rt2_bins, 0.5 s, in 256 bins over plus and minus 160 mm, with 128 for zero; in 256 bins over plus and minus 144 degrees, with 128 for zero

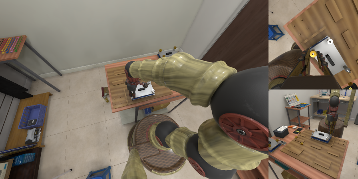R 346 118 104, 0 0 -100, 87 -49 0, 25. Camera 36 178 755, 46 -10 -88, -21 -98 0

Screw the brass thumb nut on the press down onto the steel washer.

0 128 128 129 128 128 75 225
